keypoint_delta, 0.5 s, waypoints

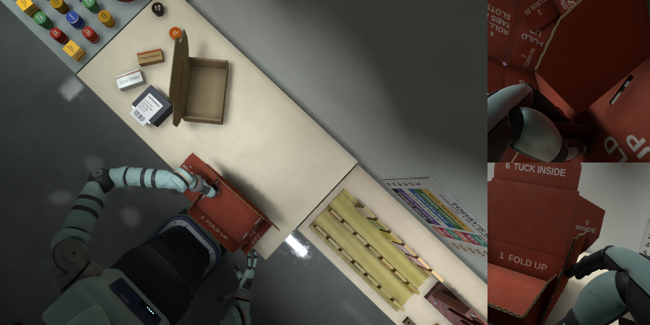R -11 1216 -271, -26 71 65, 66 -36 66, 81, tips 13 -11 103, 17 78 107, 3 89 105. L -132 1290 -2, 17 95 25, -79 -3 62, 0, tips 12 -28 104, 16 -38 104, 4 -40 104. Base. Camera 2084, 0 100 8, 100 0 0

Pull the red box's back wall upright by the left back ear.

R454521506555492560565452513t500501500i501502499m500500500 L498513502496500503503501497t502486496i500505498m500502499 B500500500
